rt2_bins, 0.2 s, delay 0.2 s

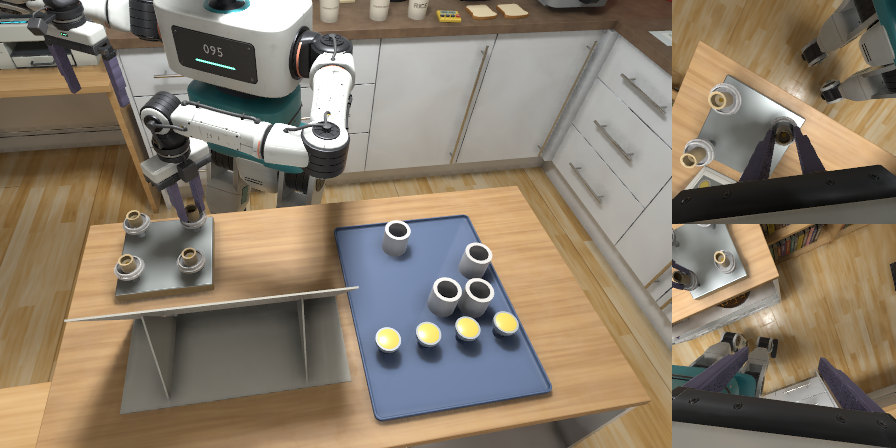R 259 -259 231, 0 0 -100, 0 -100 0, 128. L 394 45 91, 0 0 -100, -94 35 0, 35. Base. Camera 928 560 837, -63 -20 -75, -35 93 5

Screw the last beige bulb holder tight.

0 128 128 128 128 128 128 0 128 128 128 128 128 211 185 128 128 128
